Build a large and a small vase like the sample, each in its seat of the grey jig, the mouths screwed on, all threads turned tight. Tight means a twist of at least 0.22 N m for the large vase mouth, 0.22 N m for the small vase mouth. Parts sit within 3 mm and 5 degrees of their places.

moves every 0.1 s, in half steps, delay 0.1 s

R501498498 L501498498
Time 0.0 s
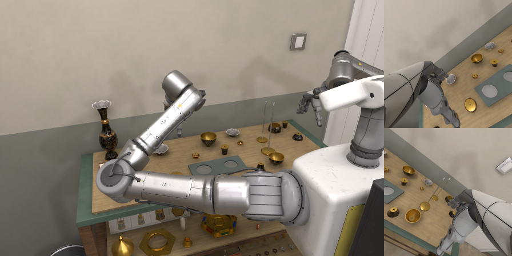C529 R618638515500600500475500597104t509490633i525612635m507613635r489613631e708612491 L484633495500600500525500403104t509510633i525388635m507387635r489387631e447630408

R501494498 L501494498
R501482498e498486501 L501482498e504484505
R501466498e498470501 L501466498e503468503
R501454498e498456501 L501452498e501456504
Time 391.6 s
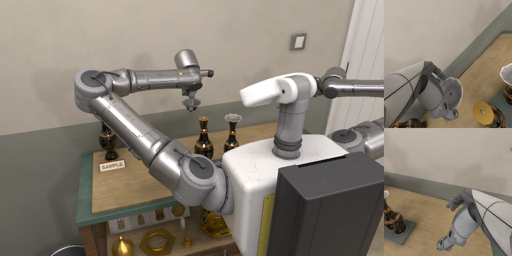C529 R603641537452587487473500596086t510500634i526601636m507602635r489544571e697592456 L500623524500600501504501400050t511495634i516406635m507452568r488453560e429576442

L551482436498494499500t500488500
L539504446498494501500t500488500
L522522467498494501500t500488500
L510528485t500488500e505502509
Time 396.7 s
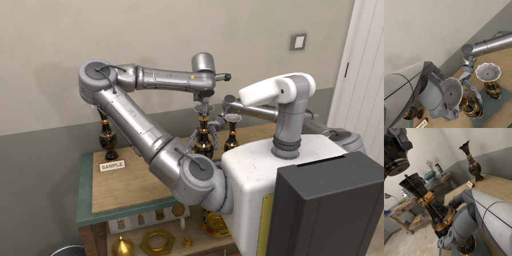C529 R510669512493537407400500507078t511503634i526597636m507598636r489544571e616647519 L510624511500600500510500400050t511495634i516406635m507452568r488453560e433569442

Ri500496500
Ri500496500
Rt500506500i500499500m500498500
Rt501516500i499495500m500493499r500500498
R501498498t501524499i499490500m500489499r500500497
Rt501524499i499488500m500489499r500500497
Rt501525499i499487500m500487499r500500497
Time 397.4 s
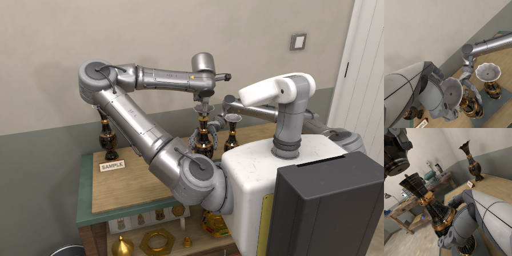C529 R510669512493537407400500507075t511505634i526594636m507598635r489544569e616647519 L510624511500600500510500400050t511495634i516406635m507452568r488453560e433569442

Rt501525498i499487499r500500497
Rt501525498r500500497
Rt501525498r500501497
Rt501525499r500501497
R501500498t501525499r500501497
Rt501525499r500501497
Rt501525498
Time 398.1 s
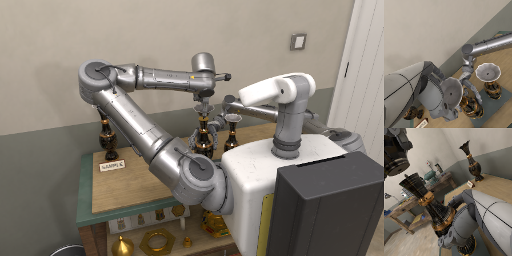C529 R510669512493537407400500507074t511505634i526593635m507597635r489545563e616647519 L510624511500600500510500400050t511495634i516406635m507452568r488453560e433569442

Rt501525498r500501499
R501502498t501525498r500501499
R501504498t501525498
R501506498t501525498
Rt501525498
R499508498t501525499
Rt501525499
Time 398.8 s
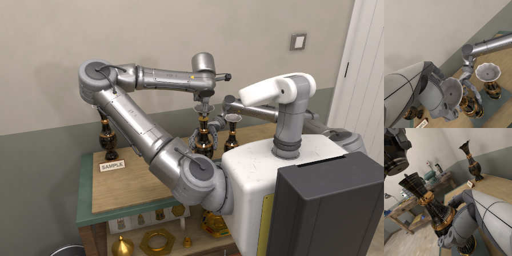C529 R510669512493537407400500507074t511505634i526593635m507597635r489546560e616647519 L510624511500600500510500400050t511495634i516406635m507452568r488453560e433570443

Rt501525498
Rt501525498
Rt501525498
Rt501525499
Rt501525499 L499504498
Rt501525499 L498512499
Rt501526498 L498518499
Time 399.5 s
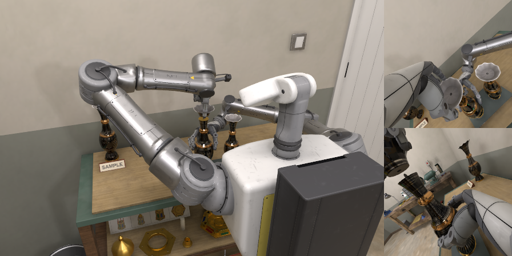C529 R510669512493537407400500507074t511505634i527593635m508597635r489546560e616647519 L510625511500600500510500400050t511495634i516406635m507452568r488453560e433570443

Rt501526498 L500518500
Rt501526498 L500512500
Rt501526499
Rt501526499
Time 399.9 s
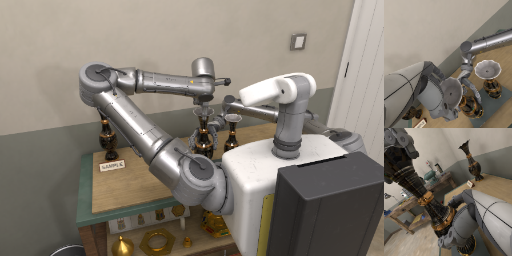C529 R510669512493537407400500507074t511505634i527593635m508597635r489546560e616647519 L510628511500600500510500400050t511494634i516406635m507452568r488453560e433572444

Rt501526499 L501500498
Rt501526498
Rt501526498 L499500498502522499500t501486500i500514500
Rt501526498 L499502498500564500500t501485500
Rt501525498 L499502496500594500500t501485500e453540465
